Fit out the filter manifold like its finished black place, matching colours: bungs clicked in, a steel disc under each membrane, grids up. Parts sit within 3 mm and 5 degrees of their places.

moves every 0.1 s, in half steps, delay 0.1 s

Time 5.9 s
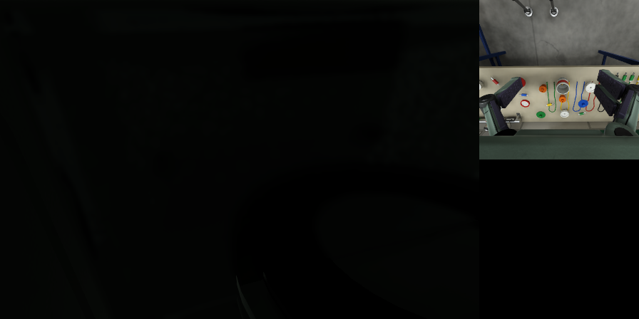C521 R453521307500600500403500475120e526499344

hold
R500494500
R500482500e500482500
R500470500e500468500
R500466500e502462502
R500478500e500476502
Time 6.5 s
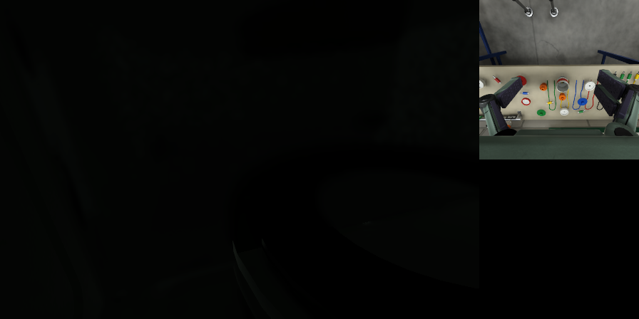C521 R453516307500600500403500475120e526493344

hold
hold
hold
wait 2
B501499500
B503494501
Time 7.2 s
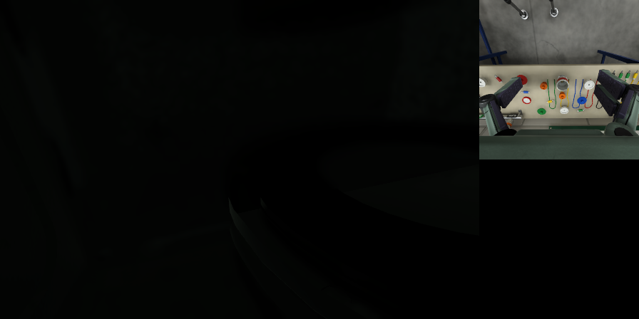C521 R453515307500600500403500475120e526492344

B506486502
B510477502
B513470503
B516465503
B517462504
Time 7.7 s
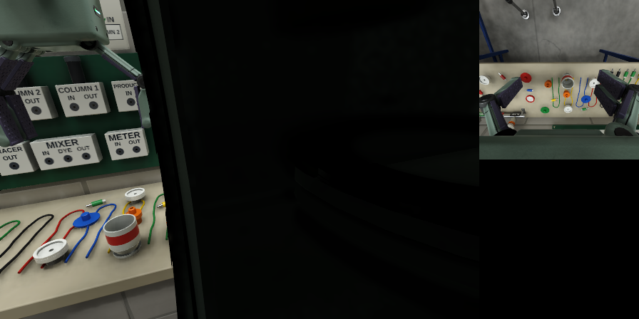C521 R461515313500600500403500474120e535492352

B518461504
B518460504
B517461504
B516465504
B514470504
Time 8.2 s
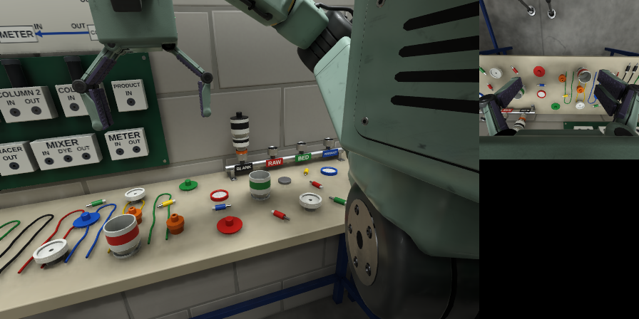C521 R477515326500600500404500473120e550492366

B511476503
B507483501
B504491500
hold
hold
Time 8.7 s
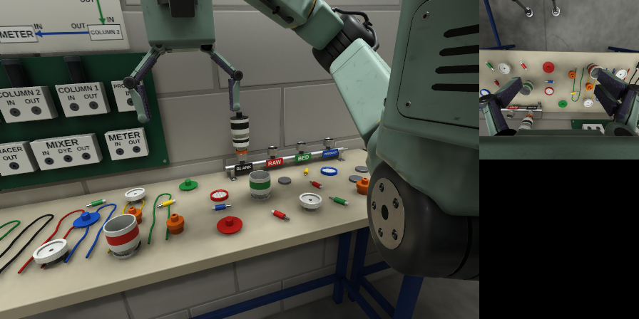C521 R485515333500600500404500472120e556492372

hold
hold
hold
hold
hold
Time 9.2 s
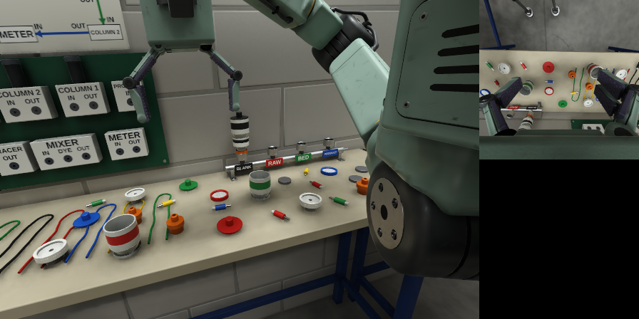C521 R484515332500600500404500472120e556492371

E508506
E525519
E540530
E540530
hold
hold
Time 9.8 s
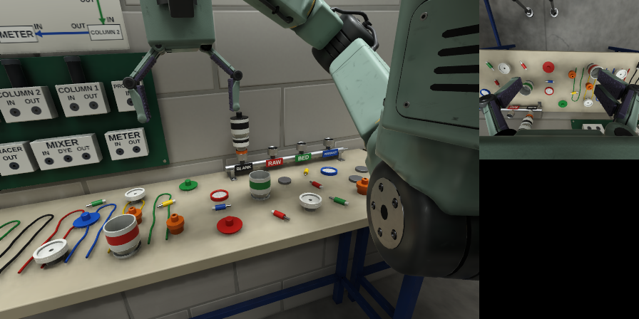C521 R484515332500600500404500472120e556492371

hold
hold
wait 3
R515508507500500500460
R533516515500500500460
R556526527500502500460e563534508
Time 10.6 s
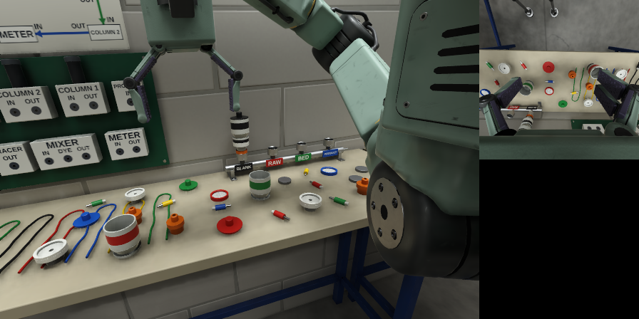C521 R486516333500600500404500472118e559495372

R573532535500502500460e595526494
R585540541500502500460e624520476
R592542541500502500460e632520464
R592542541500504500460e631518449
R593544544501504498460e630514434
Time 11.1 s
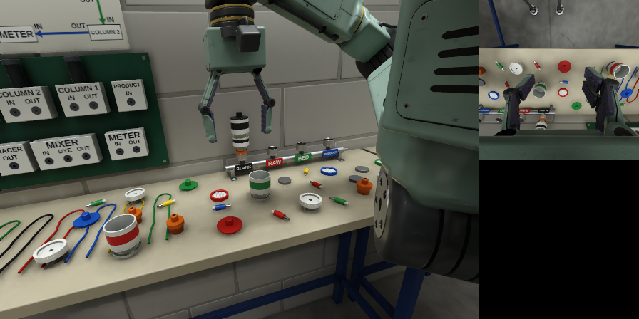C521 R506525343499600500403499474076e589501366

R593544544501502498460e618516426
R593542544501502498500e611512413
R591542543500504500500e598514408
R589542543500504500500e587510403
R591542543e577506397
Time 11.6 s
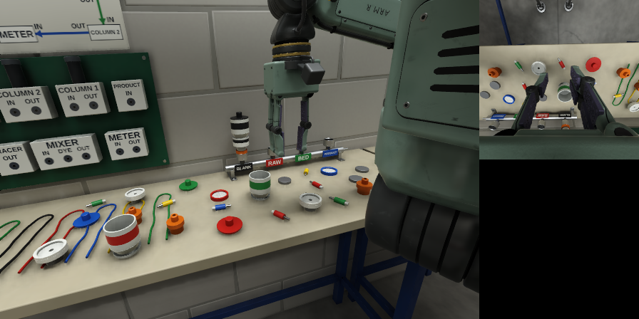C521 R530537354499600500403499477031e618505344

R591542543501504498500e563504401
R593542544e551512412
R593542544501504498500e543512417
R593542544e534512423
R593544544e529526438
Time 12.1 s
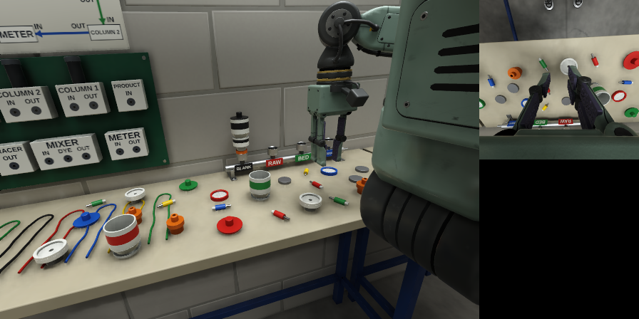C521 R554548366500600499402500480031e631508321

R589542543503504499500e522522446
R587542544e515506448
R576534538e511506461
R561528531501502498500e508516482
R543520523
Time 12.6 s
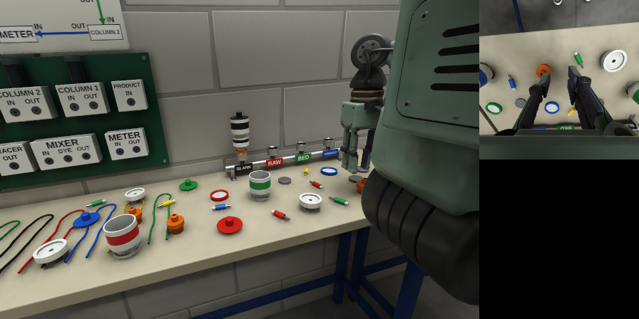C521 R576558376500600500402500482031e636513310

R525512515
R511504506
hold
hold
hold
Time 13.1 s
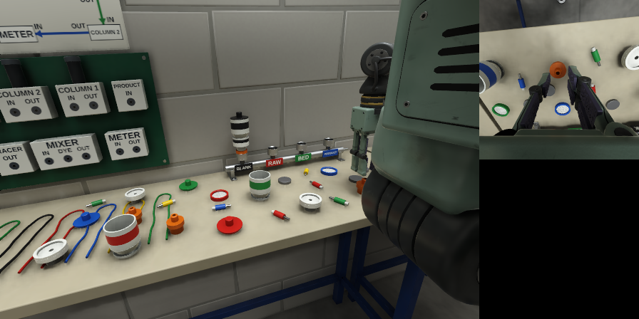C521 R580561379500600500402500483031e636515309

hold
hold
R501512503
R503526503
R501536503
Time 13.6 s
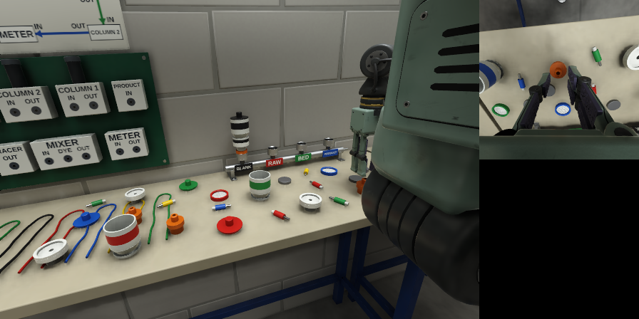C521 R581563379500600500402500483031e636516310

R502538501
R500530500
R500520500
R500508500
hold
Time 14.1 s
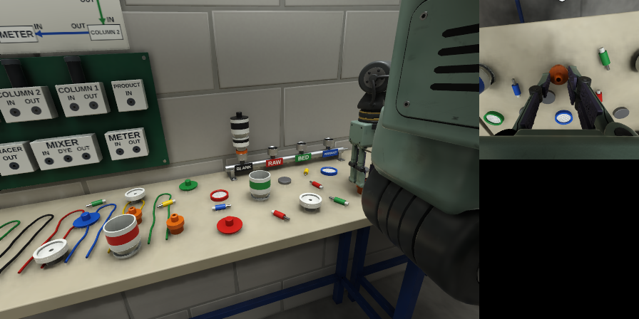C521 R581570379500600500402500483031e637519310

hold
R500500500500500500475
hold
hold
hold
hold
